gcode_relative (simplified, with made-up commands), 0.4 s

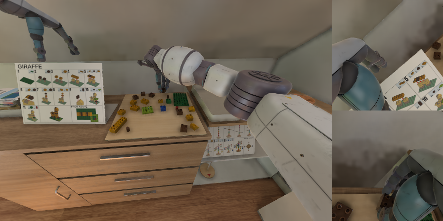R 957 187 914, 0 0 -100, 97 -26 0, 25, tips 22 34 153, 30 80 154, 5 80 155. L 668 549 1167, 0 0 -100, -100 0 0, 119, tips 21 14 152, 30 -130 154, 6 -130 154. Base. Camera 262 19 1249, 79 16 -59, 20 -98 0

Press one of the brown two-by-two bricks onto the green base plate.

T1 G91 G1 X7.0 Y-51.5 Z1.5 A0.3 B0.3 C13.0 S10.8
